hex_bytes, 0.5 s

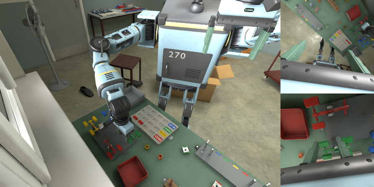R -77 629 429, 1 100 1, -69 -1 73, 47. L 246 172 392, 0 100 1, -96 0 29, 110. Base. Camera 1509, 0 64 77, 100 -1 0

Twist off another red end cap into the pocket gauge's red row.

9B375E86B800800800928800800800800800800000800800800
